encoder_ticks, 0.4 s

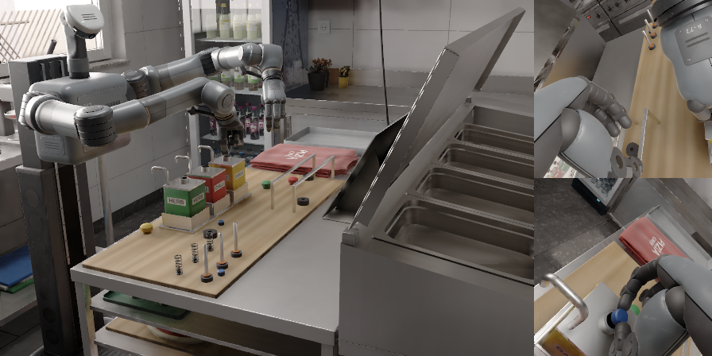R joints 82 39 -63 97 106 -65 -28, 518 98 157, 0 0 -100, -16 99 0, 4, tips 17 31 107, 25 59 108, 6 44 67, -13 41 60. L joints 86 74 -67 97 112 -63 -14, 624 174 240, -2 0 -100, -57 82 1, 36, tips 17 -21 124, 26 -73 124, 6 -73 124, -13 -40 67. Torso joints 629. Base. Camera 1389 -1451 649, -41 86 -31, 90 43 -2
2980,2488,1335,3146,3258,1307,1731,4,17,31,107,25,59,108,6,44,67,-13,41,60,3031,2888,1283,3147,3328,1330,1890,36,17,-21,124,26,-73,124,6,-73,124,-13,-40,67,629,0,0,2048

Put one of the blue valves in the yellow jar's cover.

2974,2487,1330,3148,3250,1315,1728,1,19,34,106,25,57,108,6,44,67,-13,41,60,3031,2888,1283,3147,3328,1330,1890,36,17,-21,124,26,-73,125,6,-73,125,-13,-40,67,629,0,0,2048
